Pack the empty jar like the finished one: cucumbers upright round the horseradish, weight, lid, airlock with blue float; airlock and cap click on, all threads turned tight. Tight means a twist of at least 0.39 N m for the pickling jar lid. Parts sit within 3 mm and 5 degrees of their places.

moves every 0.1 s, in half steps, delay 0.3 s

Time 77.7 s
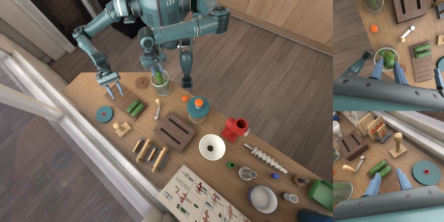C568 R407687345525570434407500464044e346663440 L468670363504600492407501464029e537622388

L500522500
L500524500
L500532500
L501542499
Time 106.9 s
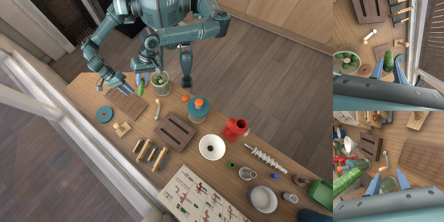C568 R429680348550580467415553501041e360667421 L451655344463589472418455464028e538625387

R497530552483470514500 L516510531503534486500
R497532552480470514500 L516510531505534485500
R497532552480470514500 L518512533505532485500
R496530554481470515500 L518512533505532485500
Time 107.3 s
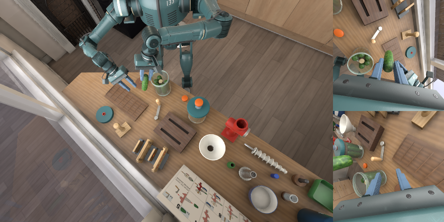C568 R428686359549580467413543474041e353669430 L455657351468593483407465485028e540626387

R496530554481470515500 L518510533505534485500
R496530551481470515500 L518510533505534485500
R496532551480470514500 L518510533503532483500
R497532552480470514500 L519510532502532484500
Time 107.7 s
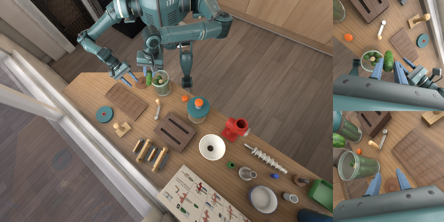C568 R427693370548580465418527450041e348669440 L459659358476597493403476508028e540626387

R496530554481470515500 L519510532503532486500
R497528549483472514500 L521510530505532485500e499494501
R498526541486476511500 L521510530505534485500e496492501
R497518528490484507500 L518508530505534485500
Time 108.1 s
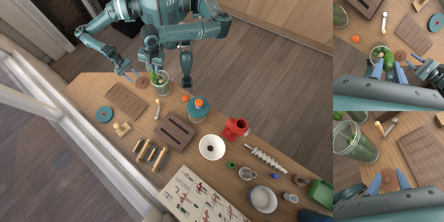C568 R426700381547580463429510430041e344666451 L463662365486599500406487531028e539626387

R498506513 L519508529505532485500
L518508527503530486500
R501500499 L515508524502526487500e497482506
L511506517503518492500e500474508
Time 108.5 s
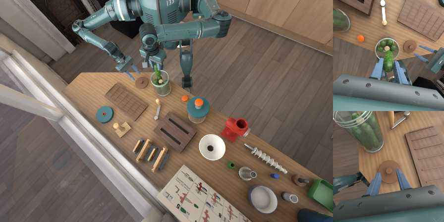C568 R426703388547580463438500422041e342663457 L467664371498600506415496553028e538625387

L504502507502508496500e501488504
Le500500500
hold
hold
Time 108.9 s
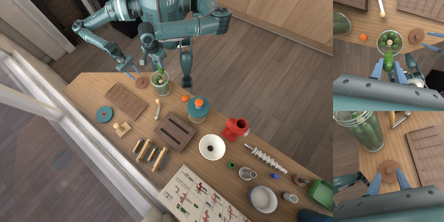C568 R426703387547580463438500422041e342663456 L469665375506600507423500564028e538622388

L500498500
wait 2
L500500500
R503510497 L500512500
R512528492499500501500 L503532500501498499500
R517542489499500501497 L503544500
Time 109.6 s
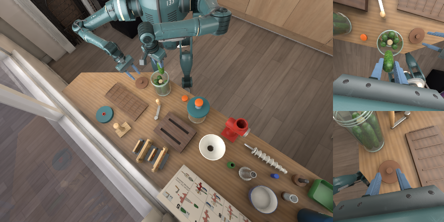C568 R426703387547580463438500422041e342663456 L469665375506600507423500564028e538622388

R519546488 L503540500
R517542489501500501496 L501534501
R516534490 L500526500
R510524493500500500496 L500524500
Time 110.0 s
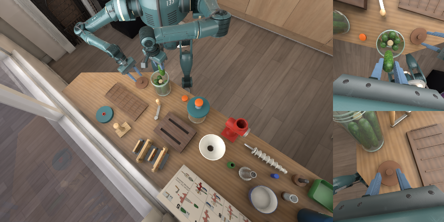C568 R428710385547580462438499422038e344669453 L469672375506599508423500563028e539626387

L500522500
R500502500500500500496 L500528500
L500538500
R499500499500500500496 L500550500
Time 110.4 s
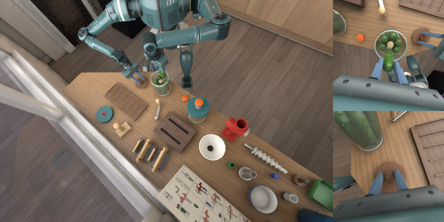C568 R431716383547580463438500422032e346673451 L470678375506600508423500563028e539628387

L500554500
R500500500500500500496 L501554501
L500548500
L500534500
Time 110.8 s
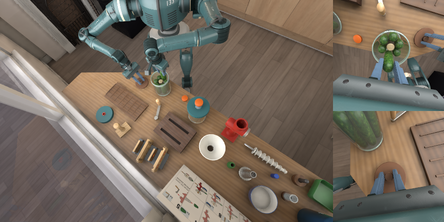C568 R431716383547580463438500422024e346673451 L470686375506599508423500563028e540633386

hold
hold
hold
hold
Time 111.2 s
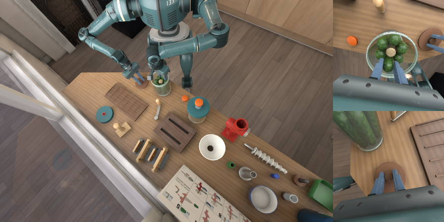C568 R431716383547580463438500422023e346673451 L470695375506599508423500563028e540637385

hold
L499500501
L499500501500500500510
L499502501500500500505
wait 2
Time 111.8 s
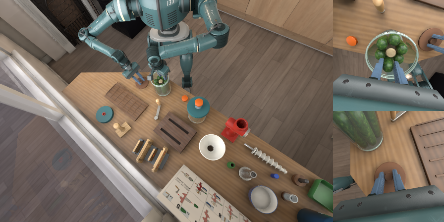C568 R431716383547580463438500422023e346673451 L470695375506600508423500563032e540637385

R500496500
R500480500
R501460499
R506442494
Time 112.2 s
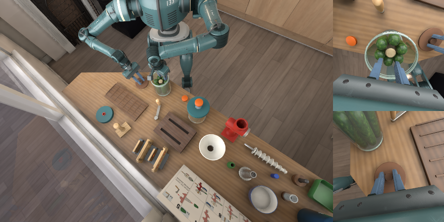C568 R431716383547580463438500422023e346673451 L470696375506600508423500563033e540637385

R509430492500502500500 L500496500
R513416488500504500500 L500482500
R519404485499504499500 L500464500
R524398482500504497500 L501448501
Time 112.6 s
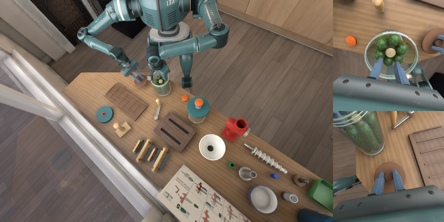C568 R432705383546580462437500422023e346671448 L470695375506600508423500563033e540637385

R530402477501506499500 L506440497497500500500
R542412466500508500500e540482412 L526444489490498507500
R550426457500510500500 L550456480481496512500
R555448456500510500500 L569472473474494519500
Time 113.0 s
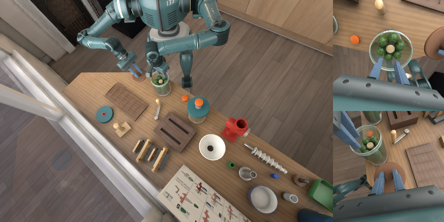C568 R436684379545580461435500424023e350669435 L470685375506600507423501563033e540632386

R546472461499510499500 L574484471470492521500e611496538
R527502477499508499500 L579488469470492521500e611504546
R510520490 L579488469470494521500e610514555
R501520499500502500500 L579490469470494521500e607522563
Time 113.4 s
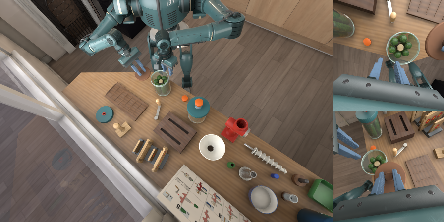C568 R447673371542580458429500429023e362665418 L483679370494599489420502560033e559629392

L579488469468492522500
L579486469468492522500
L581486469470492521500
L581486469470494521500
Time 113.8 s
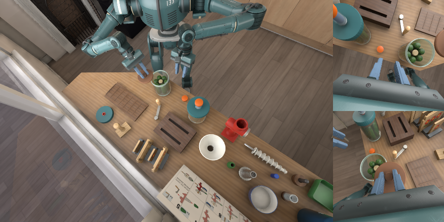C568 R448676369542580457428500431023e363667418 L500676363480592466417502555033e582633405

L577486471470494521500
L563488476476494515500
L547492483483496511500
L524494491490498507500
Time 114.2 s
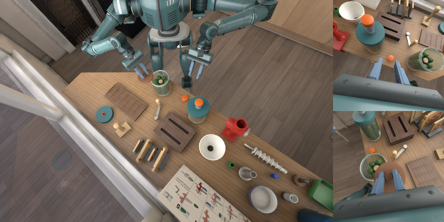C568 R448676369542580457428500431023e362667418 L517673357468577445414501551033e598641424

L509498497
hold
hold
R523502501
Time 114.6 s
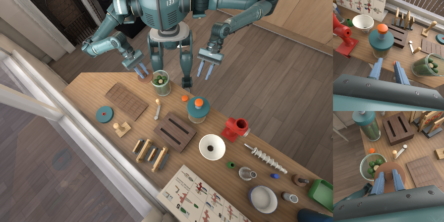C568 R448676369542580457428500431023e362667418 L523672355465571438413500549033e602643432

R547504500
R569506497
R578506498
R568508499499500501500
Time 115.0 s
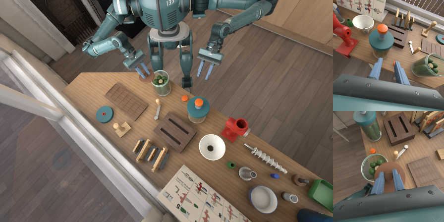C568 R453677369542580457428500431023e366668414 L523672355466571438413500549033e602643432

R547512500
R523518501 L500500500
R507526502
R500534503
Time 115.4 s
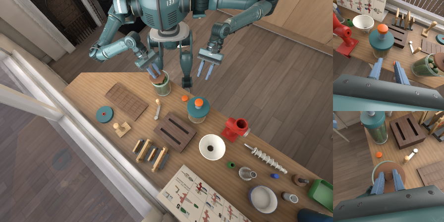C568 R467678369541580456428499431023e377668406 L523672355466571438413500549033e602643432

R499536501
R500532500
R499526501
hold
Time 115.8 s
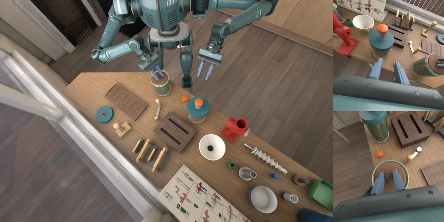C568 R468685369541580456428500431023e377672408 L523672355466571438413500549033e602643432

hold
R500498500
hold
hold
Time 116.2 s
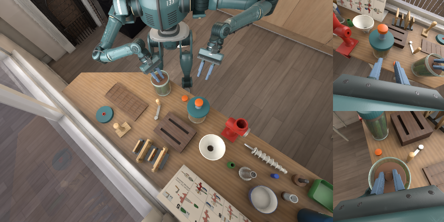C568 R468688369541580456428500431023e377674409 L523672355466571438413500549033e602643432

R500500500 L480512505496504504505
R500502500 L459526515491510508515
L437542524487518512500
R500504500500500500513 L424552531484522515516
L421558536483524519500e495524491
L428558538481526521518e500524497
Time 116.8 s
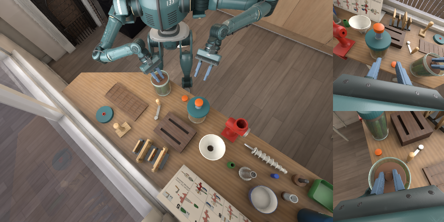C568 R468689369541580456428500431023e377674409 L517675356460567437415499553048e602645432

L441556540480528519500e500534503
L451554538481526518522e497550506
L460542530484520515500
L468530522488516511500e494548506
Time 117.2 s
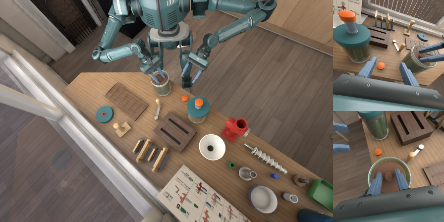C568 R468689369541580456428500431036e376674409 L501688364440551438427496568074e601651431

L474526516491514508500e491558511
L476526515491512508500e491566517
R499488501 L463532519490512510514e481582518
R499468501 L443540524487516512500e466602516
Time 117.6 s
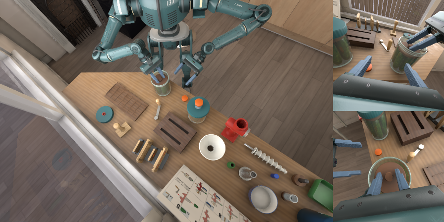C568 R468689369541580456428500431036e376674409 L493696370427538444438497578091e600663432

R493452501 L434542524487516512510e457600513
R487444501501496501500 L446534519491512511500
R473450495501488504500 L464520512494506506500
R457476483500478508500 L484510507
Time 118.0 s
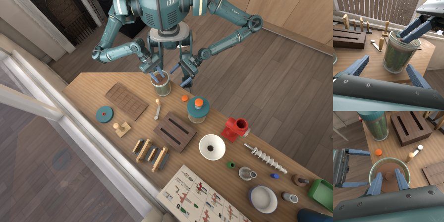C568 R467685369541580456428500431036e377671408 L483704374418528449447499585109e594682435

R443500477500470511500 L496502501
R437512475498466513500
R437514475498466513500
R436516473498466513500
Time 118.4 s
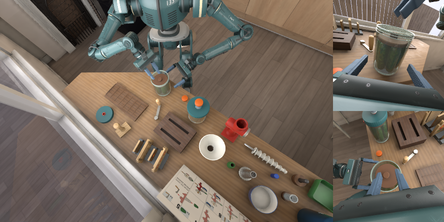C568 R460677367542582461436496423036e371666410 L477707377415523452450500587110e591688436

R435516476498466516500
R434514474498466516500
R436514473497466514500
R436514473498466513500
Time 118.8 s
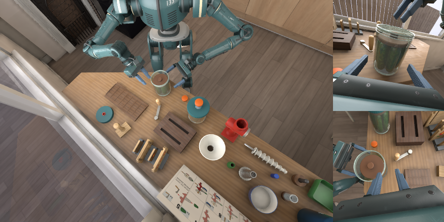C568 R447681362542586471458490410036e365665415 L477707377415523452450500587110e591688436

R434516474500466514500
R435516476498466516500
R435516476498464516500
R434516474497466514500
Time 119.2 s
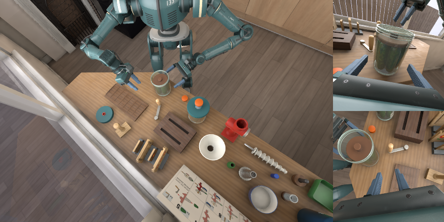C568 R433683356539590480483486402036e362663417 L477707377415523452450500587110e591688436

R434518474498466513503
R433520473500466514500
R436520473498466516500
R436520473498466516500
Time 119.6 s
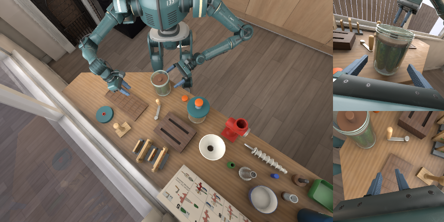C568 R419687350533594488510484402036e362661417 L477707376415523452450500587110e591688436

R434522474497466514500
R431522474497466514500
R433522473498466516500
R433522473498466516500
